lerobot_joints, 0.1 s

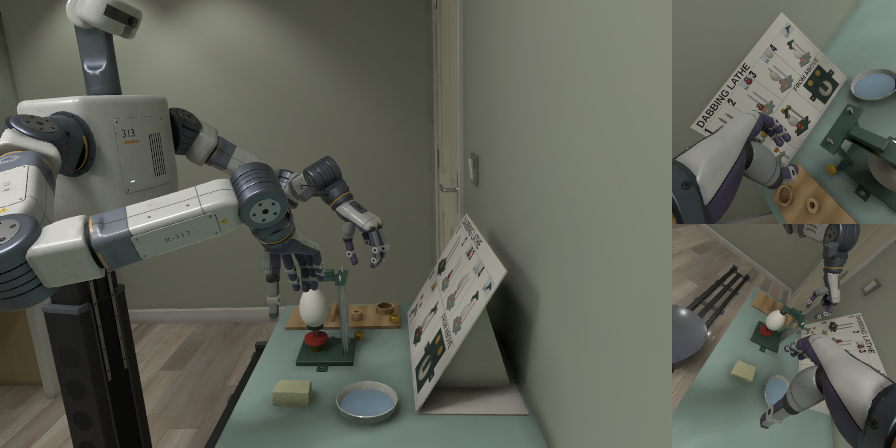R joints 55 48 -51 91 98 -81 -57, 532 -203 1032, 0 0 -100, -2 100 0, 96, tips 15 -12 123, 21 106 124, 4 106 125, -13 107 122, -28 104 102. L joints 46 35 -53 105 34 -75 40, 584 124 992, 2 -1 -100, -97 25 -2, 36, tips 15 -21 124, 24 -72 126, 7 -73 125, -10 -40 66, -21 -39 60. Torso joints 800. Base. Camera 853 -913 1340, -30 93 -24, 95 29 -6
{"right_j1.pos": 55.4, "right_j2.pos": 47.5, "right_j3.pos": -51.5, "right_j4.pos": 90.9, "right_j5.pos": 98.1, "right_j6.pos": -80.8, "right_j7.pos": -57.0, "right_grip.pos": 100, "right_thumb_x.pos": 15.0, "right_thumb_y.pos": -12.1, "right_thumb_z.pos": 123.1, "right_index_x.pos": 21.1, "right_index_y.pos": 105.7, "right_index_z.pos": 124.2, "right_middle_x.pos": 4.0, "right_middle_y.pos": 106.3, "right_middle_z.pos": 125.3, "right_ring_x.pos": -12.5, "right_ring_y.pos": 106.7, "right_ring_z.pos": 121.6, "right_little_x.pos": -28.1, "right_little_y.pos": 104.4, "right_little_z.pos": 102.2, "left_j1.pos": 46.1, "left_j2.pos": 35.1, "left_j3.pos": -52.7, "left_j4.pos": 105.3, "left_j5.pos": 33.6, "left_j6.pos": -75.4, "left_j7.pos": 39.6, "left_grip.pos": 38, "left_thumb_x.pos": 15.1, "left_thumb_y.pos": -21.2, "left_thumb_z.pos": 124.4, "left_index_x.pos": 23.9, "left_index_y.pos": -72.5, "left_index_z.pos": 125.6, "left_middle_x.pos": 6.7, "left_middle_y.pos": -72.6, "left_middle_z.pos": 125.4, "left_ring_x.pos": -9.9, "left_ring_y.pos": -40.1, "left_ring_z.pos": 65.7, "left_little_x.pos": -21.2, "left_little_y.pos": -39.0, "left_little_z.pos": 59.5, "t1.pos": 800.1, "forward.pos": 0.0, "left.pos": 0.0, "turn_left.pos": 0.0}

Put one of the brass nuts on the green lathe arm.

{"right_j1.pos": 55.4, "right_j2.pos": 47.5, "right_j3.pos": -51.5, "right_j4.pos": 90.9, "right_j5.pos": 98.1, "right_j6.pos": -80.8, "right_j7.pos": -57.1, "right_grip.pos": 100, "right_thumb_x.pos": 14.9, "right_thumb_y.pos": -12.0, "right_thumb_z.pos": 123.1, "right_index_x.pos": 21.1, "right_index_y.pos": 105.6, "right_index_z.pos": 124.3, "right_middle_x.pos": 3.9, "right_middle_y.pos": 106.3, "right_middle_z.pos": 125.3, "right_ring_x.pos": -12.6, "right_ring_y.pos": 106.7, "right_ring_z.pos": 121.6, "right_little_x.pos": -28.1, "right_little_y.pos": 104.3, "right_little_z.pos": 102.2, "left_j1.pos": 44.1, "left_j2.pos": 32.8, "left_j3.pos": -51.4, "left_j4.pos": 100.5, "left_j5.pos": 24.6, "left_j6.pos": -80.0, "left_j7.pos": 51.8, "left_grip.pos": 38, "left_thumb_x.pos": 15.2, "left_thumb_y.pos": -21.3, "left_thumb_z.pos": 124.4, "left_index_x.pos": 23.9, "left_index_y.pos": -72.5, "left_index_z.pos": 125.5, "left_middle_x.pos": 6.7, "left_middle_y.pos": -72.2, "left_middle_z.pos": 125.4, "left_ring_x.pos": -9.9, "left_ring_y.pos": -40.2, "left_ring_z.pos": 65.8, "left_little_x.pos": -21.0, "left_little_y.pos": -39.2, "left_little_z.pos": 59.3, "t1.pos": 800.1, "forward.pos": 0.0, "left.pos": 0.2, "turn_left.pos": 0.0}
